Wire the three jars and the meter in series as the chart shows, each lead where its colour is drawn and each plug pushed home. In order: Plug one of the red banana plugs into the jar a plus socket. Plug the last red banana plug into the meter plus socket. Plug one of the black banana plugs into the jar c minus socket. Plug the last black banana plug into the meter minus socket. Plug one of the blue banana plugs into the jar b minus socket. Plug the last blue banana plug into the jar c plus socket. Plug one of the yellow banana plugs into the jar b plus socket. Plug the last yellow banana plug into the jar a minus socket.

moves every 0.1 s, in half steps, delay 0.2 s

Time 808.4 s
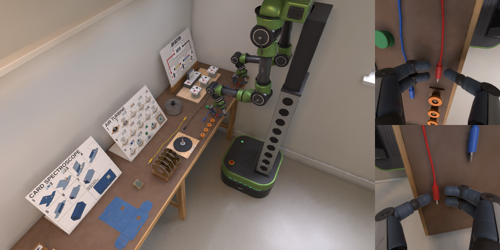C547 R598829667490599505414489549022t500480629i512519630m488519630e659745631 L546829577491599505586511451024t500521629i512480630m488480630e603745535

R501516498495500491500 L503518499495500491500
R500514500496500494500 L500516500
Rt500498502
Rt500497503 Lt500503504
Rt500496504 L499512502500500500500t500504504
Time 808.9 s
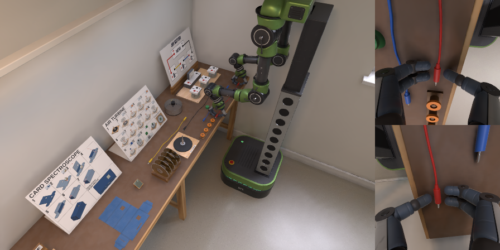C547 R599831667496600502413496549021t500481627i512520631m488520631e655745634 L547831576496600502587504450021t500519627i512480630m488480630e600746537

Lt500504505
Rt500495505
Ri500501500m500501500 L497510501t500505506
R499508502t500494505 L497508501t500506506
R497506501t500502503i500495500m500495500 Lt500499503i500504500m500504500
Rt500502502 Lt500497502
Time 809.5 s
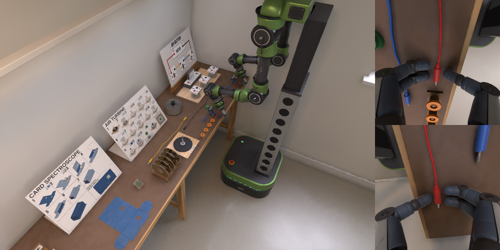C547 R599830667497600501413497549022t500481628i512520631m488520631e655746634 L547830576497600502587503450021t500519627i512480630m488480630e600746538

Rt500503502i500495500m500495500 Li500504500m500504500
Rt500503502i500494500m500495500 Lt500497502i500504501m500504501
Rt500503502i500495500m500495500 Lt500497502i500504501m500504501
Rt500503502i500494500m500495500 L497508503i500505500m500505500
Rt500498501i500497499m500494499 Lt500498502i500505500m500505500
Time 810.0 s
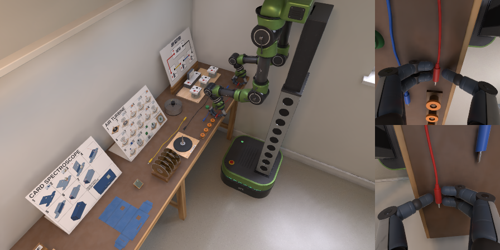C547 R599830667497600501413497549010t500486628i512512631m488513631e655746634 L547830576497600502587504450011t500514627i512486631m488486631e600746538

Rt500501500m500498498 Lt500502502i500505500m500501500
Rt500505498i500496497m500496497 Lt500500501i500501499m500501499
Rt500509495i500493496m500494496 Lt500496498i500503497m500504497
Rt500510495i500493496 Lt500492496i500506496m500507496
Rm500493496 Lt500491496i500507496m500507496
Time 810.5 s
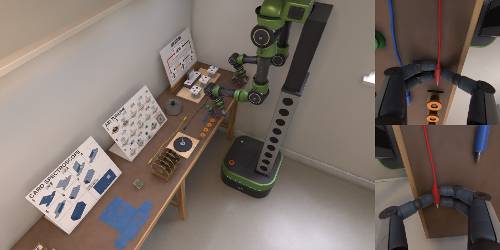C547 R599831667497600501413496549007t500487627i512510631m488510630e655746634 L547830577496600502587504450007t500513627i512489631m488488631e600746537

R500500500503500503500t500508497 L500504500501500503500t500493497
R501496498504500506500 L501498498504500506500t500493497m500507497
R499490497507498510500 L501492498507500510500
R500484496509498513500 L500486496509500515500
R500468491511498518500 L503468499510500518500
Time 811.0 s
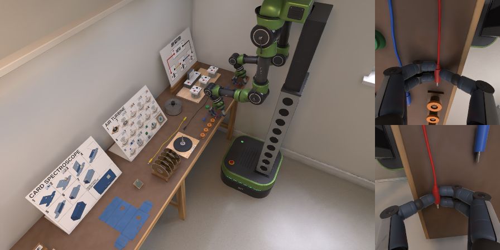C547 R598830667495600503413494549006t500487627i512510630m488510630e657745633 L547831577495600503587506450005t500511626i512490630m488489630e602746536

R499446487511500520500 L507446503511500518500
R499442487510500518500 L508442506510500518500
R500458491 L506460505
hold
hold
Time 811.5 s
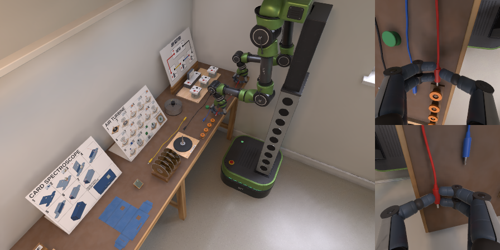C547 R598822665483598510414480548006t500487628i512510630m488510630e666744628 L547822577483598510585520451005t500511627i512490630m488489630e609744530

hold
L500500500
R501498498501500503500
R501482498507504514500
R502466496513510525500 L503496499504500502500
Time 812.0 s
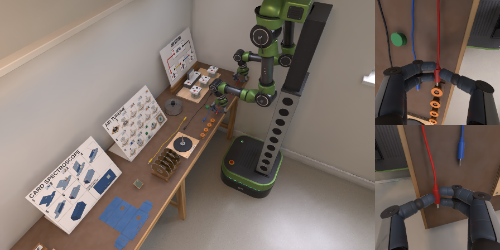C547 R597821665482598510415479548006t500487628i512510630m488510630e667743628 L547821578482598510585521452005t500511627i512490630m488489630e610744530

R502452495516514533500 L502482501514494502500
R501444494516516538500 L504466502529486504500
R501440494516516538500 L504454502537480506500
R500438496516516538500 L504448500541478507500
R498440495514516537500 L504444502542476508500
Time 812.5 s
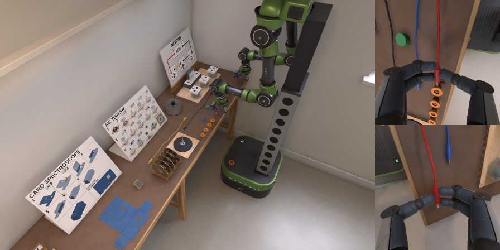C547 R597813665465591521424459551006t500487628i512510630m488510630e679739621 L547818578480596519587526458005t500511627i512490630m488489630e615742528

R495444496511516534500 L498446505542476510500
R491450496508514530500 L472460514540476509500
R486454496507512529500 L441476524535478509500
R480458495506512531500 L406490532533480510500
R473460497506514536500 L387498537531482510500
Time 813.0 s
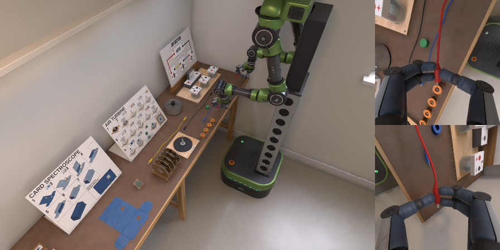C547 R595800664446577534445437554006t500487628i512510630m488510630e691732616 L544807581468584543590541485005t500511627i512490630m488489630e625740531

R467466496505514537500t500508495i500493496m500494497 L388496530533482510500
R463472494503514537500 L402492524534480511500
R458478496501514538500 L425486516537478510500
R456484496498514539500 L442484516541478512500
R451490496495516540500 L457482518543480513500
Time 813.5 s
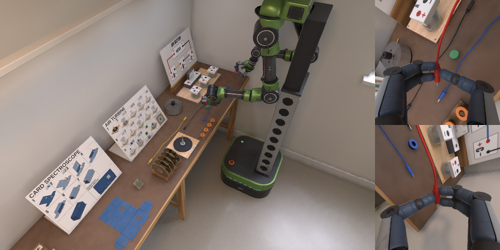C547 R588792664433560543468424557006t500488628i512510630m488510630e698728618 L522806587456570557587548509005t500511627i512490630m488489630e615743538

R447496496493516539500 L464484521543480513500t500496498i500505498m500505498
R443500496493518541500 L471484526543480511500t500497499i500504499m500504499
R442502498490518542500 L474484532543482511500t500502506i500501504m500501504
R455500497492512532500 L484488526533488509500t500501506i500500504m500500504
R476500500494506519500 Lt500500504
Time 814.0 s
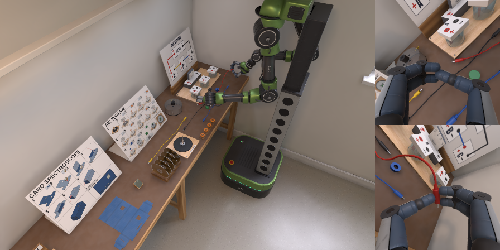C547 R577791663424543549495421562006t500488627i512510630m488510630e698730625 L515802592443549567581549533000t500505624i512497627m488497627e615744540

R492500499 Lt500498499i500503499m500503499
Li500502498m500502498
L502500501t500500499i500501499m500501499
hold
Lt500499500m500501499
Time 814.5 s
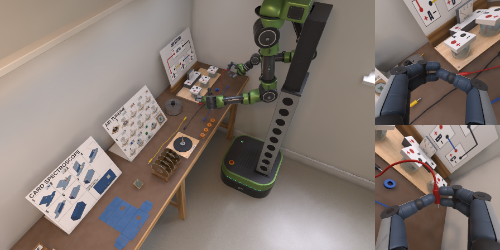C547 R573791663422536551506424564006t500488627i512510630m488510630e697731626 L513801594439539569578547542000t500506628i512497630m488497631e614744540

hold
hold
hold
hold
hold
